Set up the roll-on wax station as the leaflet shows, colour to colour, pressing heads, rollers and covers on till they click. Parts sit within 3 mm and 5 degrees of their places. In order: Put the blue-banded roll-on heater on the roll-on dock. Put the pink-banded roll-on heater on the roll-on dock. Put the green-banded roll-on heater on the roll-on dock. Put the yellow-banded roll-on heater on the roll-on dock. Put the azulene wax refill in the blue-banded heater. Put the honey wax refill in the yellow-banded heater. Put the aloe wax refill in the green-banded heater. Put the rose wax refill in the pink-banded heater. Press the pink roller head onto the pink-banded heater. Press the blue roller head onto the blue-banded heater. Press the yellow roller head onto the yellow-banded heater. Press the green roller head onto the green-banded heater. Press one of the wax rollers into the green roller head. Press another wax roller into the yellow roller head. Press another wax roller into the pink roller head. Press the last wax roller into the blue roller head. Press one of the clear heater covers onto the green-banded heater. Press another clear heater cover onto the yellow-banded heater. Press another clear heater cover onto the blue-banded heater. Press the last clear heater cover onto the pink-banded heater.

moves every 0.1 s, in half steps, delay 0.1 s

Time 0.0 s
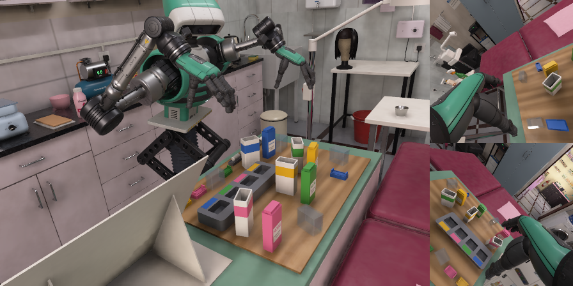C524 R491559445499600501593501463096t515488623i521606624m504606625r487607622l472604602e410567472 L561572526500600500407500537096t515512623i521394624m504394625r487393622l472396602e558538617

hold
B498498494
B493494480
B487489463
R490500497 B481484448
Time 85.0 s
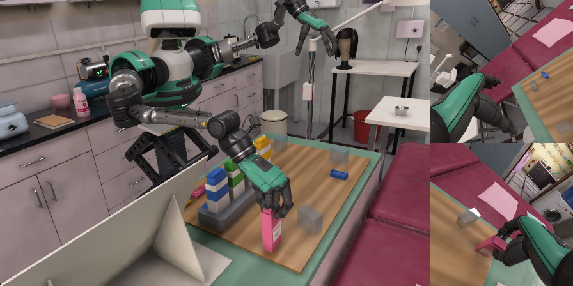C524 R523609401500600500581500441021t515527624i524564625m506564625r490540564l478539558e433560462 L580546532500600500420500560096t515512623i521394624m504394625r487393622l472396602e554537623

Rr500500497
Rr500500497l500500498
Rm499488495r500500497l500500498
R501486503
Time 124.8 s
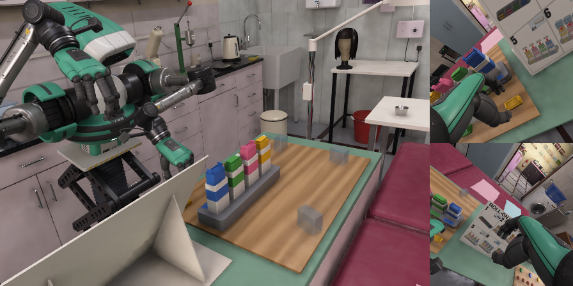C524 R436547413500600500580500440038t515520625i524573625m506573626r490541566l479539559e355557418 L463619447500600500420500560045t515483624i524423625m506423625r490459566l478461560e482562539

hold
hold
hold
L497508497501502502500
L495518493501504502500
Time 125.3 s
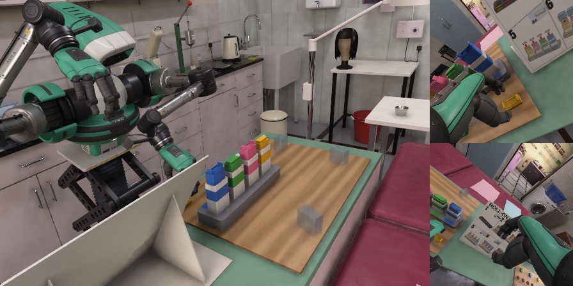C524 R436547413500600500580500440038t515520625i524573625m506573626r490541566l479539559e355558418 L464622447500600500420500559045t515483624i524423625m506423625r490459566l478461560e482564539

L498526494
L499528498
L500528500
L500528500t500497500i500503500m500503500
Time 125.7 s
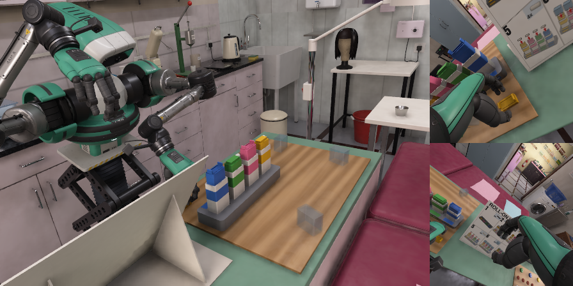C524 R436547413500600500580500440038t515520625i524573625m506573626r490541566l479539559e355558418 L463628446500600500421499561045t515483624i524423625m506423625r490459566l478461560e482567538

L500520500t500495500i500505500m500505500
Li500505500m500505500
Lt500499500i500501500m500501500
Lt500494499i500503499m500503499r500500499l501500499
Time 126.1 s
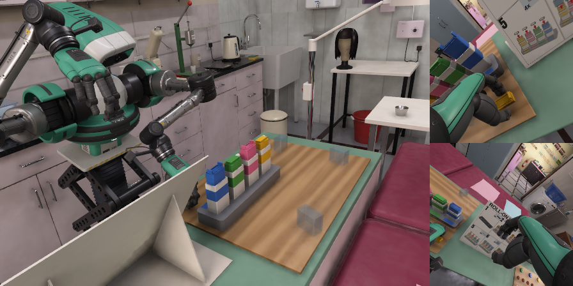C524 R436547413500600500580500440038t515520625i524573625m506573626r490541566l479539559e355558418 L463631446500600500421500561037t515479624i524428625m506428625r490459566l478461560e481569538

Lt500499500i500502500m500502500r500501500l501500500
L500500500t500494500i500508500m500508500
Lt500491501i500510501m500511501
Lt500496500i500501500m500502500
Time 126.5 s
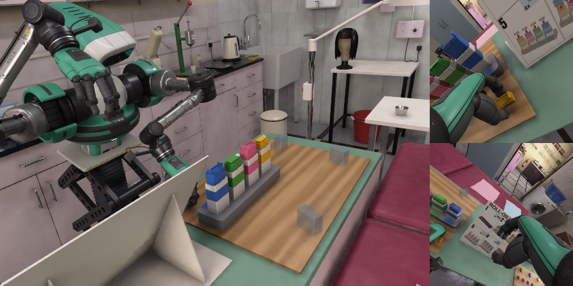C524 R436547413500600500580500440038t515520625i524573625m506573626r490541566l479539559e355558418 L463631446500600500421500561027t516475624i524433625m506433625r490460566l479461559e481569538

Lt501488497i499504499m500505498r500499498l500499498
Lt502479493i499508497m499508495r500500497l501500497
Lt501479492i499511496m499510495
Lt501479493i499513496m499512495r500500497l501500497
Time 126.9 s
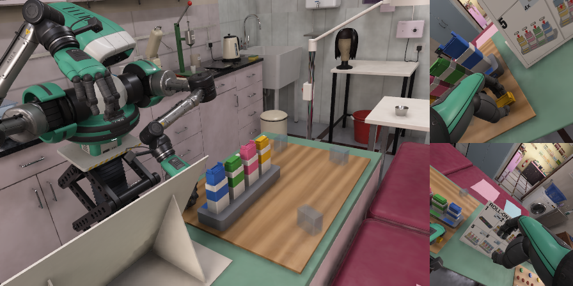C524 R436547413500600500580500440038t515520625i524573625m506573626r490541566l479539559e355558418 L463631446500600500421500561021t516470624i524434625m506435625r490460564l479461557e481569538

Lr500500497
Ll500500498
Li498511497m500511496r500500497l500500498
hold
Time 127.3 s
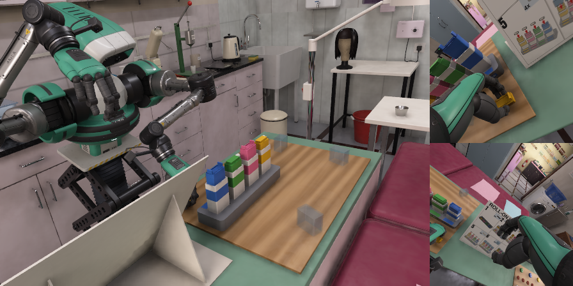C524 R436547413500600500580500440038t515520625i524573625m506573626r490541566l479539559e355558418 L463631446500600500421500561021t515471624i524435625m506435625r490460561l479461554e481569538

L501494502r500499497l500499498
L502474506
L507448513e507470514
L520430533r500499498l500499499e519460536
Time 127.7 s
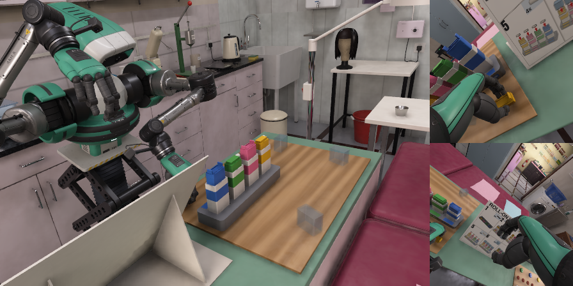C524 R436547413500600500580500440038t515520625i524573625m506573626r490541566l479539559e355558418 L464626447500600500421500561021t515471624i523435625m507435625r490459558l479460552e482566539

L534424556e529460560
L543428570500498500500e535468577
L547430575e530468580
L553434573r500498499l500499499e525472582
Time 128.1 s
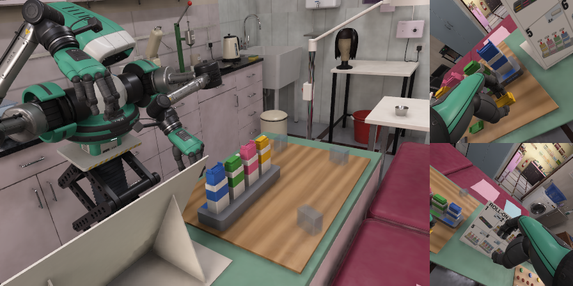C524 R436547413500600500580500440038t515520625i524573625m506573626r490541566l479539559e355558418 L471613458500600499420500560021t515471624i523435625m507435625r490459557l478459552e487560549

L559432566
L569434556501498502500
L578438547
L588440533
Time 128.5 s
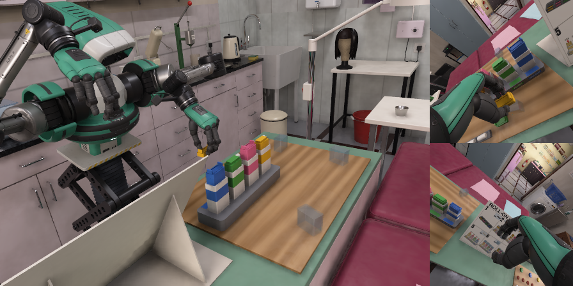C524 R435547413500600500580500440038t515520625i524573625m506573626r490541566l479539559e355557419 L484599470499600499420500560021t515471624i523435625m507435625r490457556l478458551e492556566

L593446523
L595446517502498499500e499486522
L594448516e498484518
L598452514e498488511
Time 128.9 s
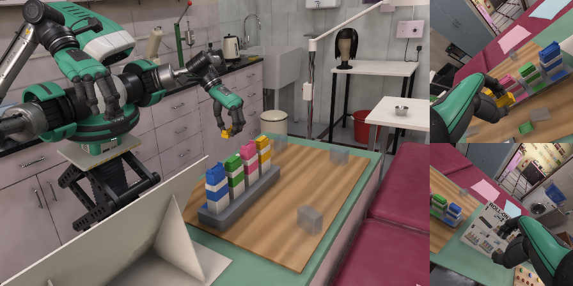C524 R436547413500600500580500440038t515520625i524573625m506573626r490541566l479539559e355558418 L507587475499600500419499559021t515471624i523435625m507435625r490457556l478458551e492552575

L598464514498498501500
L582498511
L558534509
L531550504
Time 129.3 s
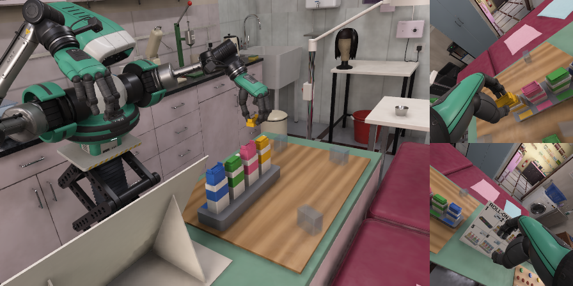C524 R436547413500600500580500440038t515520625i524573625m506573626r490541566l479539559e355557418 L523584477498600500419499558021t515471624i523435625m507435625r490457556l478458551e492553575

L511546500
L500528500
hold
hold
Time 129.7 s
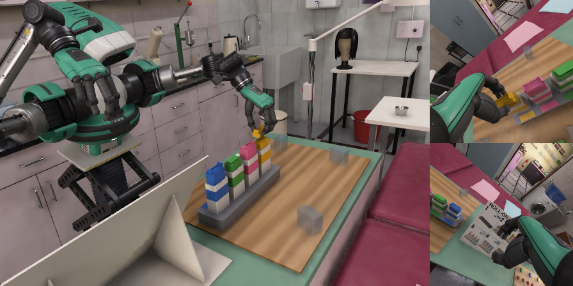C524 R436547413500600500580500440038t515520625i524573625m506573626r490541566l479539559e355557418 L525592477499600499419499558021t515471624i523435625m507435625r490457556l478458551e493557576

L503504497499504498500
L506510492499506496500
L504514494499506498500
L501512497
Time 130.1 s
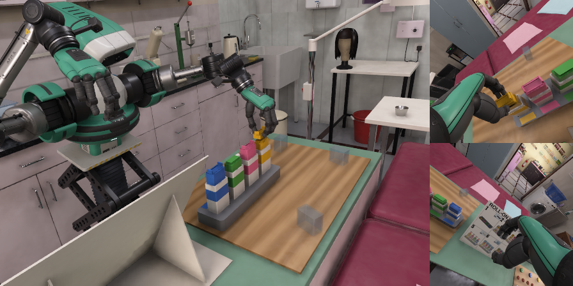C524 R436547413500600500580500440038t515520625i524573625m506573626r490541566l479539559e355557418 L526593476500600499420501561021t515471624i523435625m507435625r490457556l478458551e493558576

L500510500
L500510500
L500510500
L500512500
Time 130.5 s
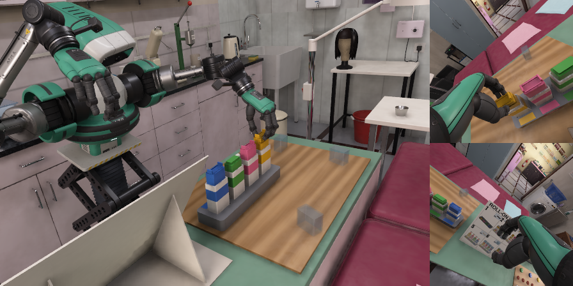C524 R436547413500600500580500440038t515520625i524573625m506573626r490541566l479539559e355557418 L526596476500600499421501561021t515471624i523435625m507435625r490457556l478458551e494559576

L500516500
L501522502e501500502
L501526502
L501530502
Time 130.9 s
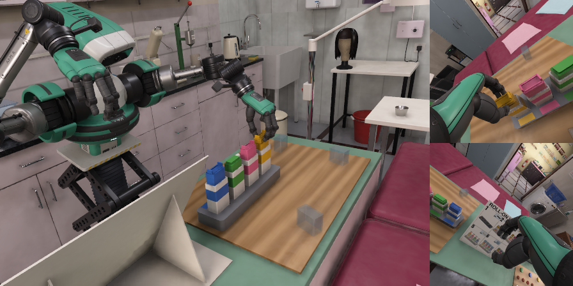C524 R435547413500600500580500440038t515520625i524573625m506573626r490541566l479539559e355558418 L526597476501600498421502561021t515471624i523435625m507436625r490457556l478458551e494559576

L500532500
L500534500
hold
L501526502
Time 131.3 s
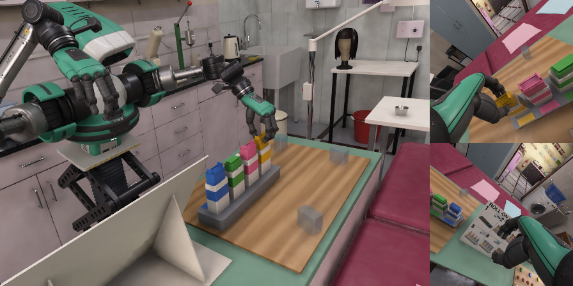C524 R435547413500600500580500440038t515520625i524573625m506573626r490541566l479539559e355558418 L526598476501600497421502561020t515471624i523436625m507436624r490457556l478458551e494559577

L503518501
L501508502
L500500500
L500494500
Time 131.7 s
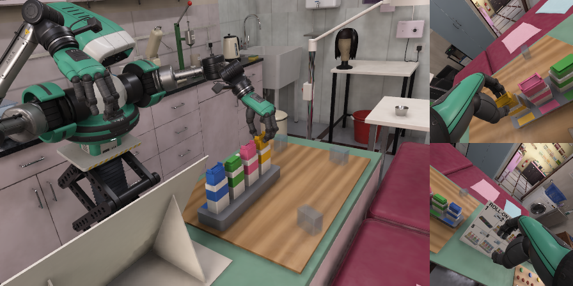C524 R435547413500600500580500440038t515520625i524573625m506573626r490541566l479539559e355558418 L526598476500600498421501561021t515471624i523436625m507436625r490457556l478458551e494559577

L500494500
hold
hold
hold
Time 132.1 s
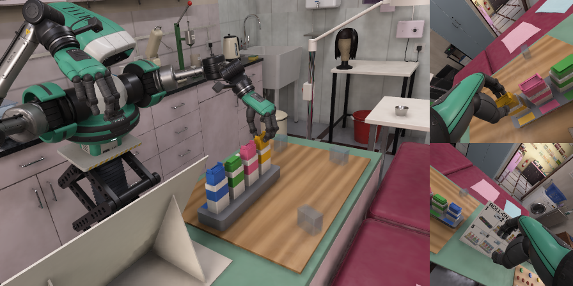C524 R436547413500600500580500440038t515520625i524573625m506573626r490541566l479539559e355558418 L526597476500600499421501561021t515471624i523435625m507436625r490457556l478458551e494559576

hold
L500500500500498500500t502483495i499508498m499508497
Lt500494499i500503499m500503499
Lt500501500i500499500m500499500
Lt500501500i500499500
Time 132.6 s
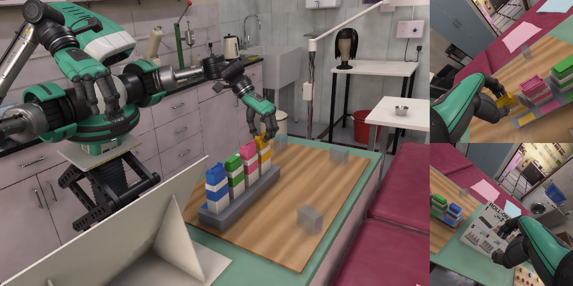C524 R436547413500600500580500440038t515520625i524573625m506573626r490541566l479539559e355558418 L526597476500600499420501561022t515472624i524435625m506435625r490457556l478458551e494559576

Lt500501500i500498500m500498500
Lt500502500i500498500m500498500
Lt500505500i500494500m500494500r500501501l500501501
Lt500506500i500494500m500494500r500501502
Li500495500m500495500r500502506l501502505
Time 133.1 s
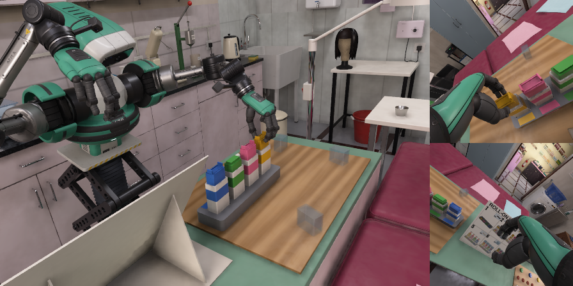C524 R436547413500600500580500440038t515520625i524573625m506573626r490541566l479539559e355558418 L526597476500600499420501561029t515475624i524432625m507432625r490457556l478458551e494559576

Lr500501504l501501504
L499496503r500503505l501501506
L497476503r500502503
L491454505t500502500i500498500m500498500r500501503l500501504
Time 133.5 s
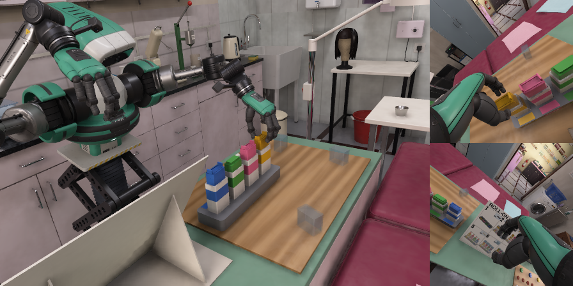C524 R436547413500600500580500440038t515520625i524573625m506573626r490541566l479539559e355558418 L526597476500600499420501561038t515480624i524427625m507427625r490459561l478460556e494559576

L464458519t500503500i500497500m500497500r500500502l500500502
L436480535t500503500i500497500m500497500l500500501e497486541
L420508545r500499502e497492552
L415530547
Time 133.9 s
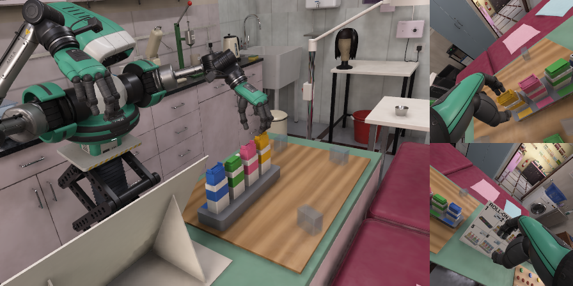C524 R436547413500600500580500440038t515520625i524573625m506573626r490541566l479539559e355558418 L519590480501600499420501561043t515482624i524424625m507424625r490461564l478461559e493556580

L416548544503498501500
L422558538
L438572522
L453586506
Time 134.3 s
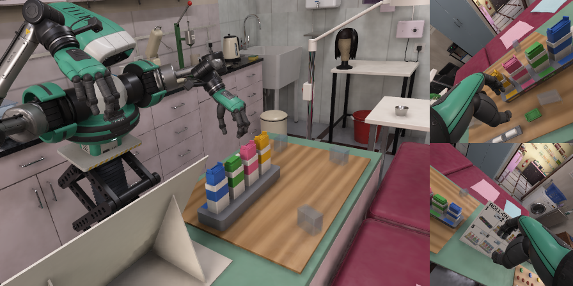C524 R436547413500600500580500440038t515520625i524573625m506573626r490541566l479539559e355558418 L501600490501600499420501560044t515483624i524424625m507424625r490460566l478461559e493560591

L474590492e504526488
L490586489
L497568492
L497552499
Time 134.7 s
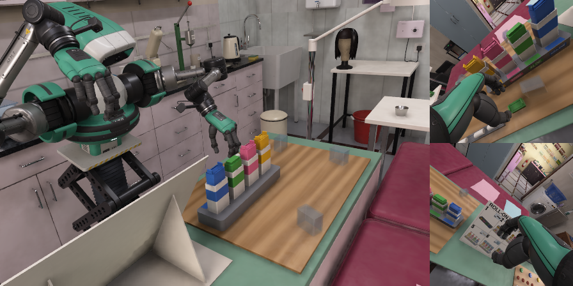C524 R436547413500600500580500440038t515520625i524573625m506573626r490541566l479539559e355557419 L496616489500600499420501560044t515483624i524424625m507424625r490460566l478461559e494564589

L500526500
L500508500
hold
L498500501502500499500
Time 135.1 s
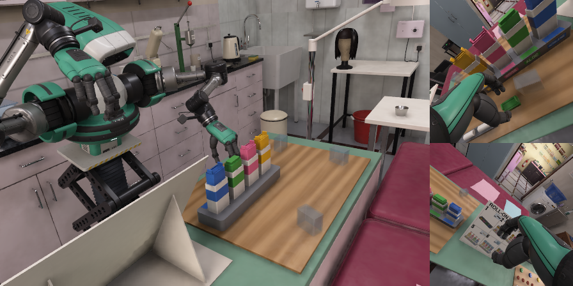C524 R436547413500600500580500440038t515520625i524573625m506573626r490541566l479539559e355557419 L496623489500600499420500560044t515483624i524424625m507424625r490460566l478461559e494567588

hold
hold
L502506499498502501500
L503514501498504501500
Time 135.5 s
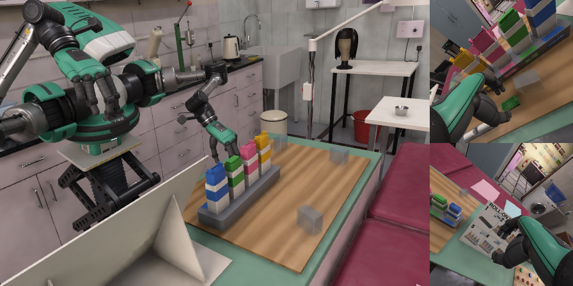C524 R436547413500600500580500440038t515520625i524573625m506573626r490541566l479539559e355557419 L496623489500600500420500560044t515483624i524424625m507424625r490460566l478461559e494567588

L501522502
L500526500
L500530500
L500530500t500497500i500503500m500503500
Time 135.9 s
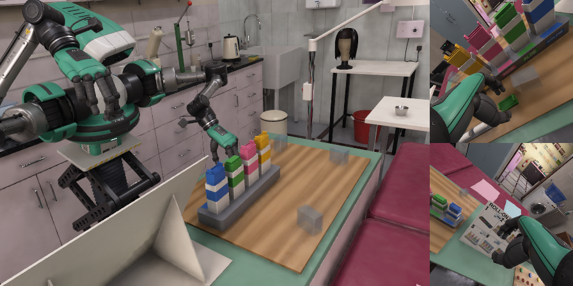C524 R436547413500600500580500440038t515520625i524573625m506573626r490541566l479539559e355557419 L496628489500600500421500561044t515483624i524424625m507424625r490460566l478461559e494570588

L500520500t500494500i500505500m500505500
L500508500
Lt500498500i500501500m500501500
Lt501491498i500504499m500504499r500500498l501500499
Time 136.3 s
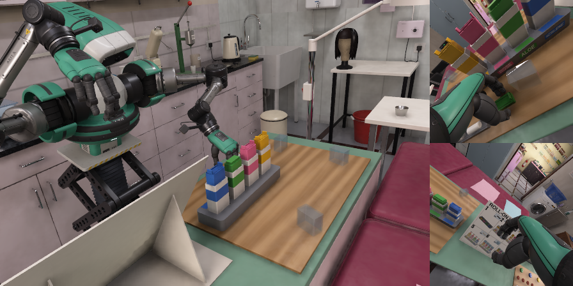C524 R436547413500600500580500440038t515520625i524573625m506573626r490541566l479539559e355557418 L496632489500600499421500561035t515478624i524428625m507428625r490460566l478461559e494571588

Lt500497500i500504500m500504500r499500500l501500500
Lt500492500i500510500m500510500
Lt500498501i500505501m500505501r500500501
Lt500494499i500502499m500503499r500500499
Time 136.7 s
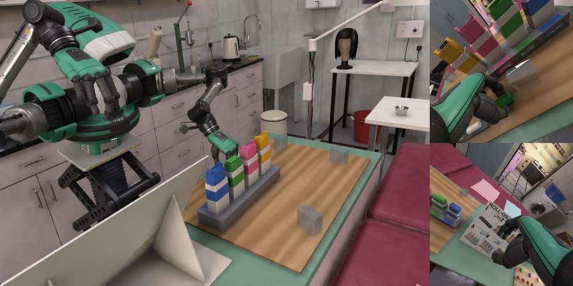C524 R436547413500600500580500440038t515520625i524573625m506573626r490541566l479539559e355557418 L496632489500600499421500561026t515473624i524432625m507432625r490460566l479461559e494571588

Lt501485495i499504498m499504497r500500497l500500498
Lt502477492i499508497m499508496
Lt502480493m499509496r500500497l501500497
Lt502481494i499511497m500511496r500500497
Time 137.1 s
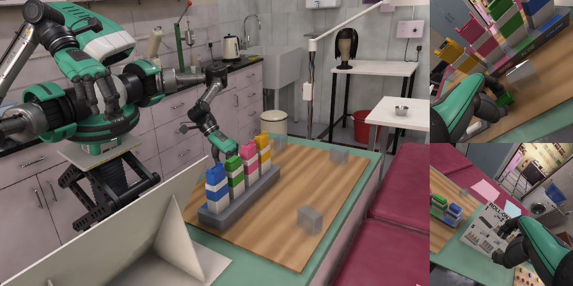C524 R436547413500600500580500440038t515520625i524573625m506573626r490541566l479539559e355557418 L496631489500600499421500561021t515469623i524433625m506433625r490460563l479461557e494571588

Ll501499498
Li498511497r500500497l500500498
Ll500500498
L500496500r500499497l500500498
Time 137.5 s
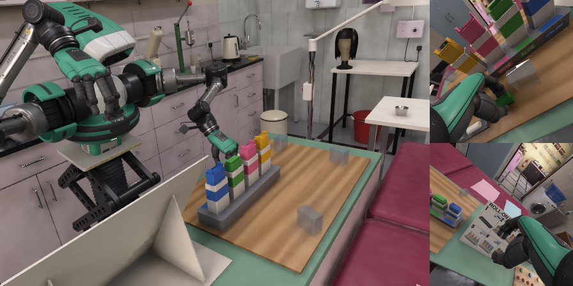C524 R436547413500600500580500440038t515520625i524573625m506573626r490541566l479539559e355557418 L496631489500600499421500561021t515470624i524434625m507434625r490460560l479460555e494571588

L500474500e501482502
L498446501r500499498l500499498
L496420499
L491404493
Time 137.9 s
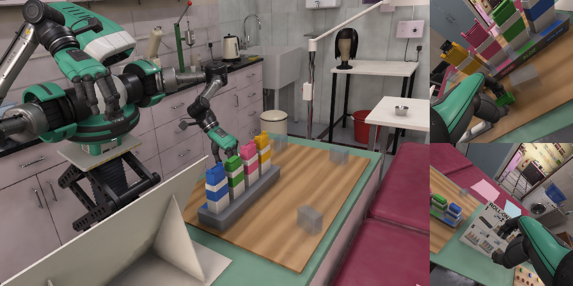C524 R436547413500600500580500440038t515520625i524573625m506573626r490541566l479539559e355558418 L496624489500600499421500561021t515470624i523434625m507434625r490459558l478460553e494567588

L480402479r500499499l500499499e500460475
L468410464e499456456
L465426442e498458433
L474440425r499499499
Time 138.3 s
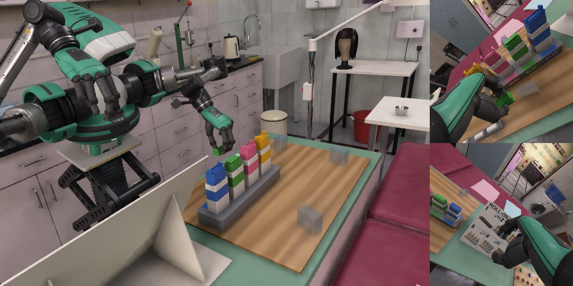C524 R436547413500600500580500440038t515520625i524573625m506573626r490541566l479539559e355558418 L492607485500600499421500561021t515470624i523434625m507434625r490459557l478459552e494560584

L497452412
L519460409
L536466409499498498500
L544470413
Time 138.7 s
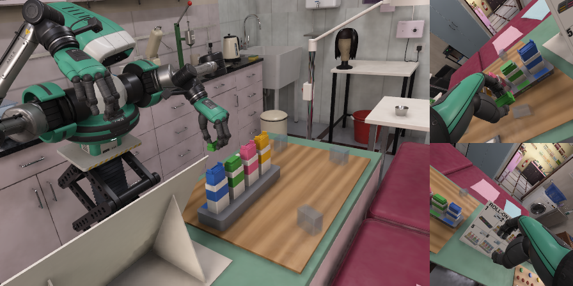C524 R436547413500600500580500440038t515520625i524573625m506573626r490541566l479539559e355558418 L491596467500600500421500561021t515470624i523434625m507434625r490458556l478458551e492555566

L546474418
L542480426497500499500e473492435
L532496446
L520508467
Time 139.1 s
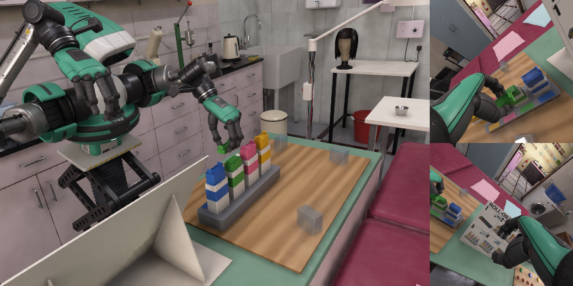C524 R436547413500600500580500440038t515520625i524573625m506573626r490541566l479539559e355557418 L500591448500600500420500561021t515470624i523434625m507434625r490458556l478458551e485553548

L510512486
L505504496
hold
hold
